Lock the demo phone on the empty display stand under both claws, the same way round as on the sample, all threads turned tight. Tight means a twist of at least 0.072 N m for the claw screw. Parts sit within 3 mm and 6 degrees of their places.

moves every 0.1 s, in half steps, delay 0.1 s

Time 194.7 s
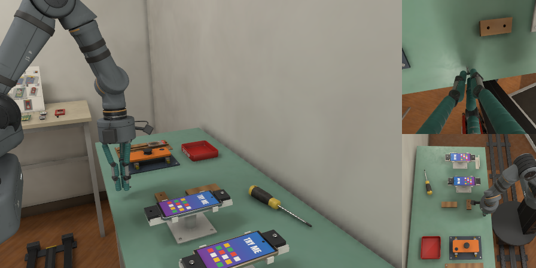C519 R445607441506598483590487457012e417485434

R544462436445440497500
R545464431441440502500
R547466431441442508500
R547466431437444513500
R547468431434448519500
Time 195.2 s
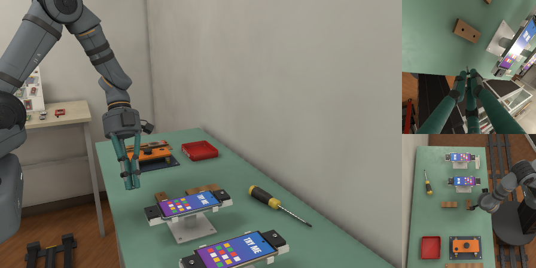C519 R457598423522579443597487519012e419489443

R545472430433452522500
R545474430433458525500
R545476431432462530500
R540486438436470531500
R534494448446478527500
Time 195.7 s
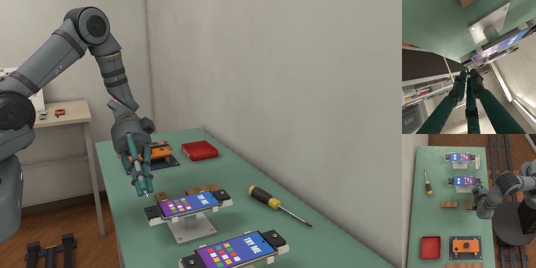C519 R468592404533541415582533548012e432505454

R521502468465486518500
R509506484479492510500
R503506493490496504500
R502504498496498503500
hold
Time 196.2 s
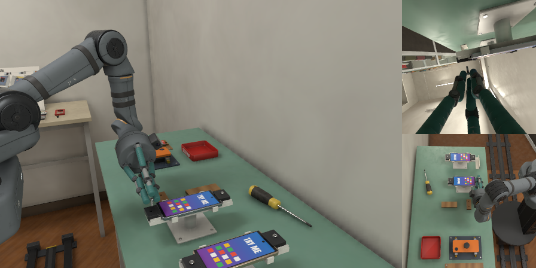C519 R472592399536528411574550545012e438514458

hold
hold
R497506496
R495510495500502498500
R495512495
R498512498
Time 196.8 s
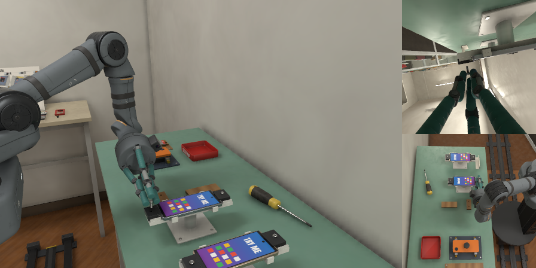C519 R471594398536527411575549545012e438516458

R498510498
R500510500
R500508500
R500506500
hold
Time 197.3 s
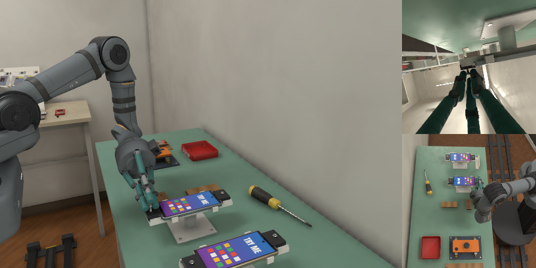C519 R471596398535527411575549545012e439518459

hold
hold
R500500500500500500510
R500500500500500500504
hold
hold
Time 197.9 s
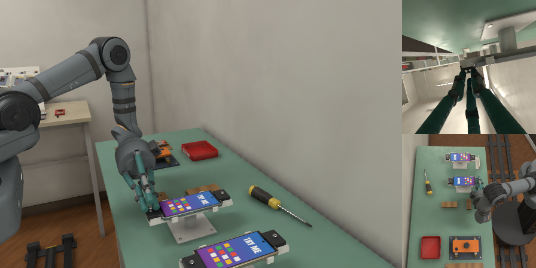C519 R471597398535527411575549545016e439518459

hold
hold
R500486500
R500472500499498504504
R500476500500492526500
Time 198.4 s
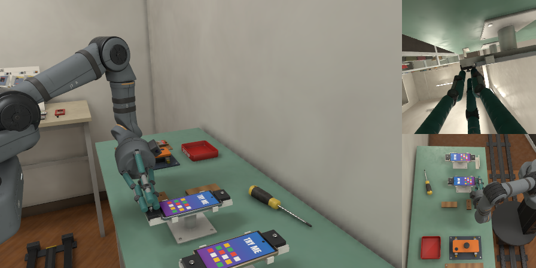C519 R471595398536527411574550545016e438515458

R500486500498486551500
R500492500498476569500
R500492502500468581500
R498490500500462585500
R500490500500456585500
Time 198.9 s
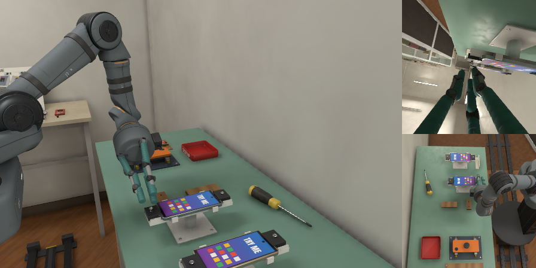C519 R471591399533547418525579556020e435497447

R500492500502450581500
R500492500503446579500
R500492498504444574500
R500492498506440570500
R501496496507436564500
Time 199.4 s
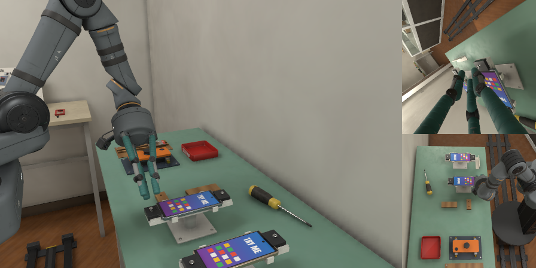C519 R470588399526572436440564548020e430481427

R503500493506434562500
R503506493508432558500
R504510497511430553500
R500512498512430549500
R500512498514430544500
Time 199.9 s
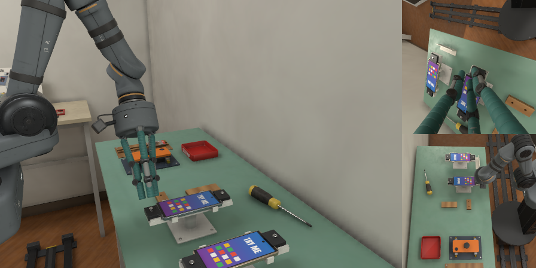C519 R471589398518589458402518496020e429475411

R500512498515430538500
R500512498516430534500
R500512500517432530500
R500510500518434525500
R500510500518436521500e511498470
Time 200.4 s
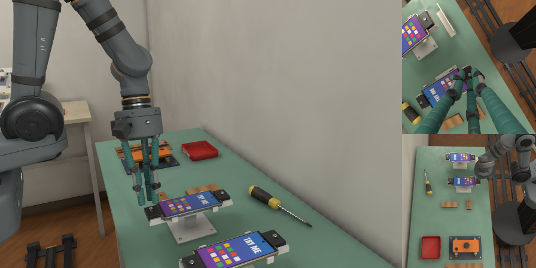C519 R471593397509598480423494437020e432474398

R498510502519436519500e513500480
R499508504516444513500e515500481
R500506502516452509500e515502481
R498506500512466508500
R498504500509476505500
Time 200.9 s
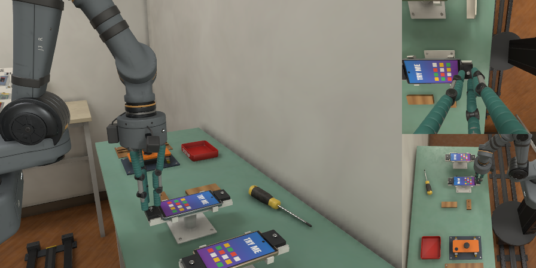C519 R471595397501600497464498407020e436474393

R498502502504486501500
R500500500502494500500
hold
hold
R504502499500500500497
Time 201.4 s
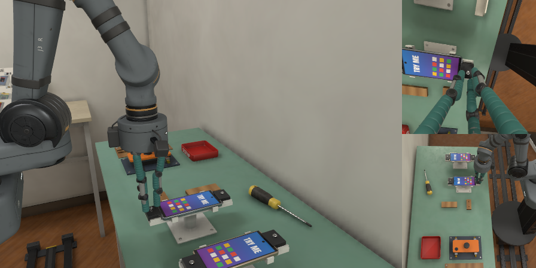C519 R471595398500600500473500404020e436474392

R506506499
R504508499
R502506500
R500506500
R500504500500500500483
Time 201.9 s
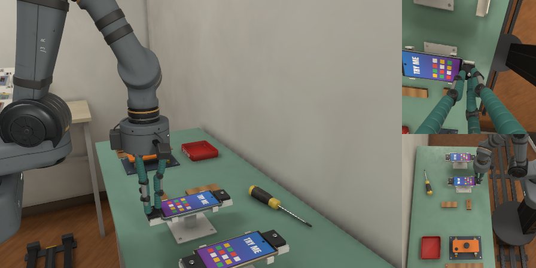C519 R472597398500600500473500404017e439475392

hold
hold
hold
hold
R502498500
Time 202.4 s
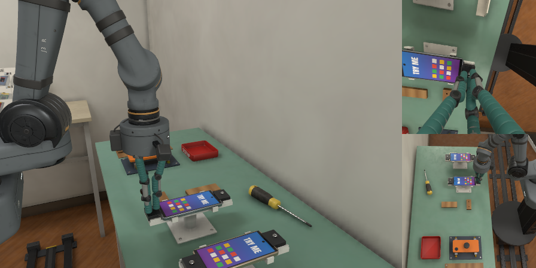C519 R472597398500600500473500404008e439475392

R504496501
R507498503
R507500503
R505502503
R500504502
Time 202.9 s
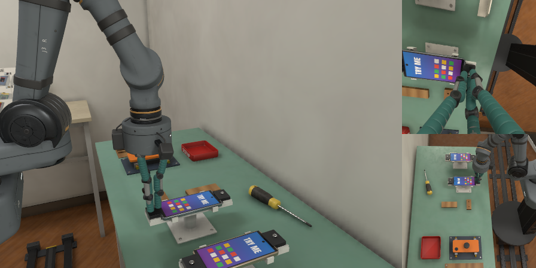C519 R473597398500600500473500404008e440475392

R500506500
R500506500500508500500
R500504502500546500500
R500502502500586500500
R500502502500604500500e492504522
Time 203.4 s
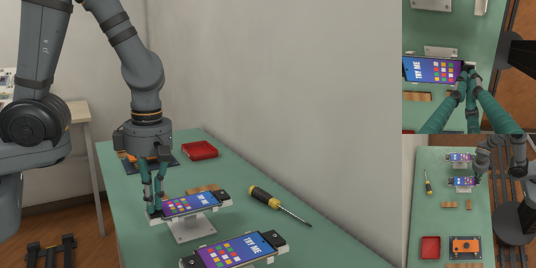C519 R473597398500600500451500413008e440475393

R500502502498610500500e487508533
R500502502498610500500
R500502502498610498500e489508520
R500502502500612498500
R500502502500610498500
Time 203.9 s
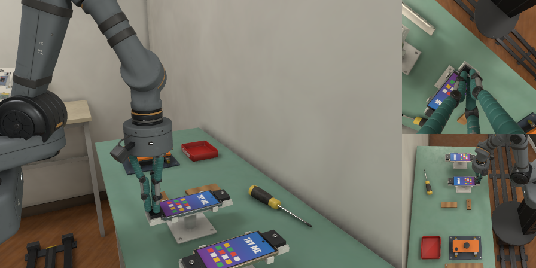C519 R473597398500600500400500496008e437477399

R500502502500610500500
R500502502500610500500
R500502502500610500500
R500502502500610500500
R500502502500610500500
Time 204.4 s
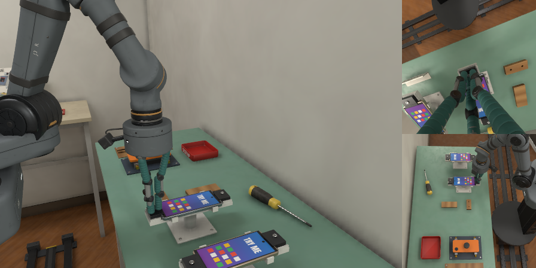C519 R473597398500600500446500584008e436478400

R500502502498610500500
R500502502498608500500
R500502502498610498500
R498502502500612498500
R500502502500610500500
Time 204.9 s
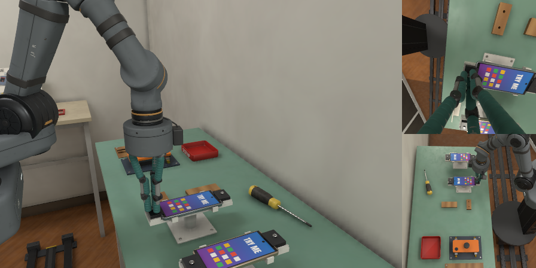C519 R473597398500600500544500590008e435479402

R500502502500610500500
R500502502498608500500
R498502502498610500500
R500502502500610500500
R500502502500608500500
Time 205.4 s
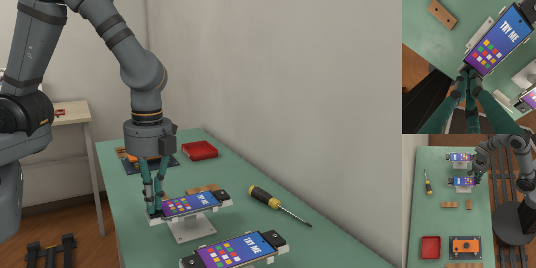C519 R473597398500600500600500508008e434480402

R500502502498610500500
R500502502498610500500
R500502502498610500500
R500502502500610500500
R500502502500602500500
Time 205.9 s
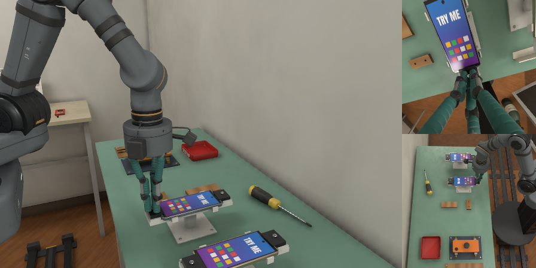C519 R473597398500600500558500419008e434481402

R500502502498564500500
hold
hold
R500502502502500500500
hold
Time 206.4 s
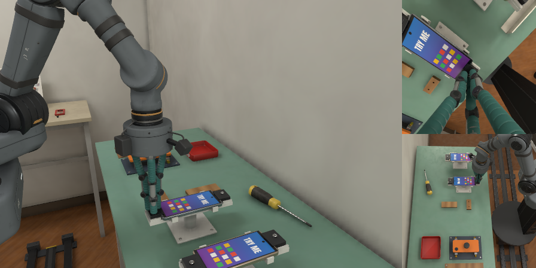C519 R473598398500600500523500403008e433481403

hold
R500502502500500500510
R500502502500492500506
R500500502500450500500
R500500500502404500500e496504501
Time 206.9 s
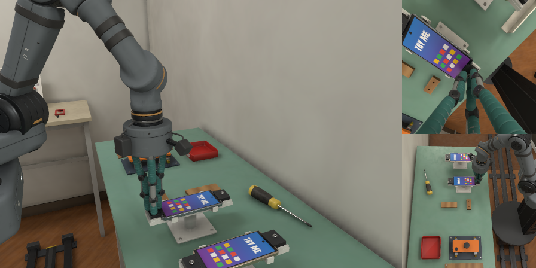C519 R473598398500600500530500405014e433481403

R500500500502384500500
R498500500502382500500
R502502500500382500500
R502502500500382500500
R500502500502382500500
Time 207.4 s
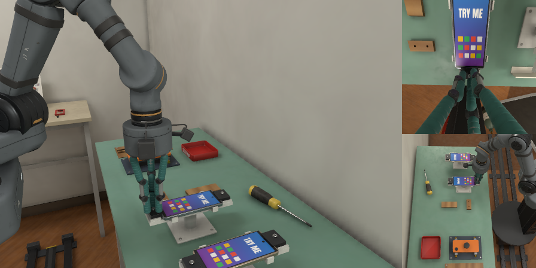C519 R473598398500600500598500481014e434480403

R498502500502380502500
R498502500500380502500
R500502502500382500500
R500502502502382500500
R498502500502382502500
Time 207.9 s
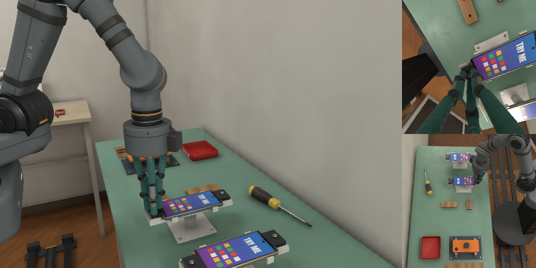C519 R473598398501600499559500581014e435479402

R498502500500382502500
R500502500502380500500
R498502500502380502500
R500502500500380502500
R502502500500382500500
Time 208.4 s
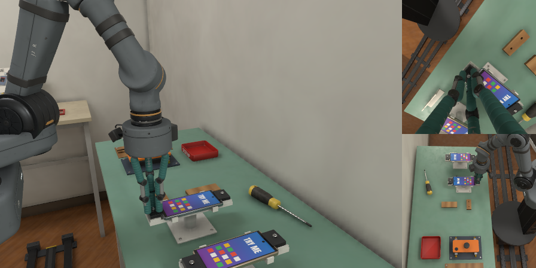C519 R473598398500600500453500588014e436478401

R500502500502382500500
R498502500502382502500
R500502500500380502500
R502504502500380500500
R500504502502390500486e502502502
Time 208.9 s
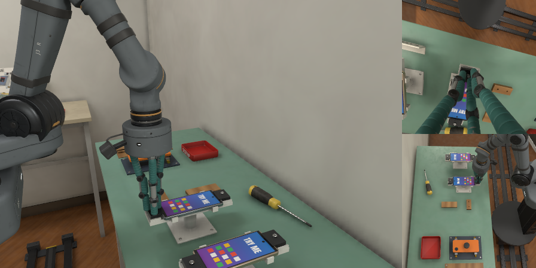C519 R473598398501600500400500496014e438477399

R496504501500432502500
R498504500500484502500
R500502502500546500500
R500502502498596500500
R500502502498618500500
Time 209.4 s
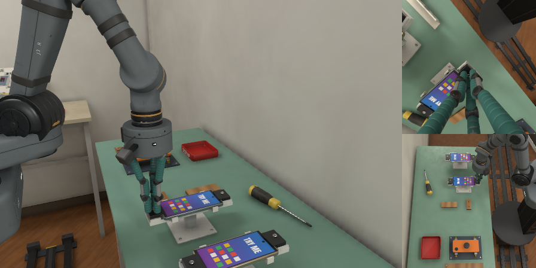C519 R473598398501600500402501478008e437477400

R500502502500622500500
R500502502500622500500
R500502502500622500500
R500502502498622500500
R500502502498620500500
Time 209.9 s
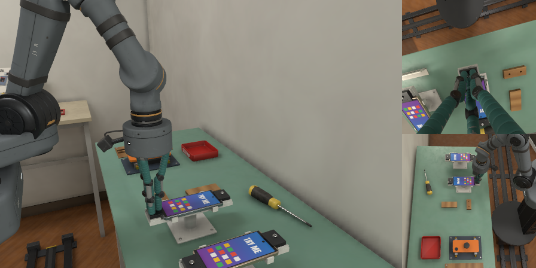C519 R473598398500600500438500578008e436478401

R500502502500622500500
R500502502500622500500
R500502502500620500500
R500502502500622500500
R500502502498622500500
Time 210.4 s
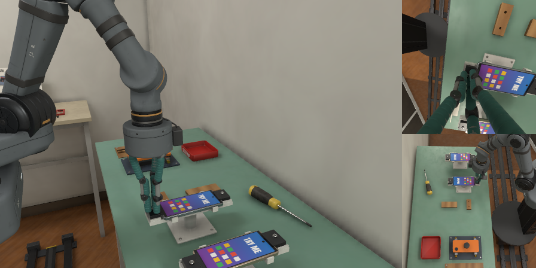C519 R473598398500600500544500590008e435479402

R500502502498622500500e493508505
R500502502498622500500
R498502502500622498500
R498502502500622498500
R500502502498620500500
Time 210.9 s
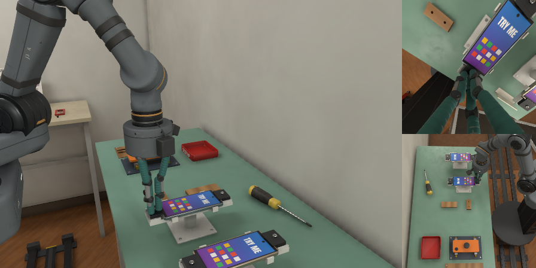C519 R473598398501600500600499499008e434481403

R500502502498620502500
R500502502500620500500
R498502502500620500500
R500502502498614500500
R500502502500572500500
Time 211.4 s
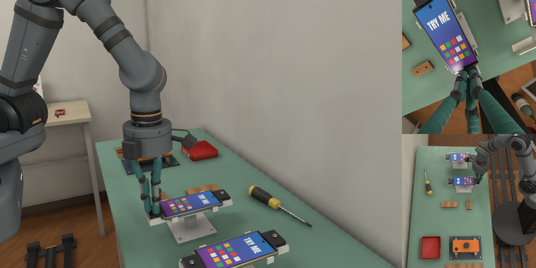C519 R473598398500600500543500410008e433481403

R500502502500526500500
hold
hold
R500502502500502500510
R500502502500494500506
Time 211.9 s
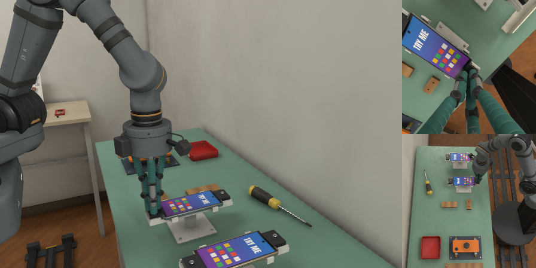C519 R473598398500600500524500403008e433481403

R500502502502452502500
R500504502502406502500
R500504502500384500500
R498504502500382500500
R500504502502380502500e500504500
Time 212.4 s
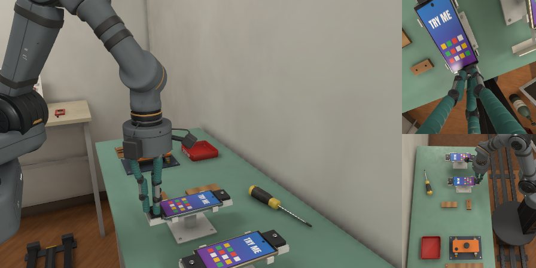C519 R473598398501600499580499440014e433481403

R498504500502380502500
R496504501502380500500
R500504502502380502500
R502504502500382502500
R500504502500382502500
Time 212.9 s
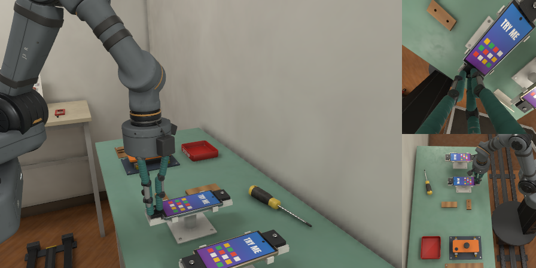C519 R473598398500600500588500547014e434480403

R496504503502380502500
R496504503502382502500
R496504501502382502500
R500504502502380500500
R500504502500380500500
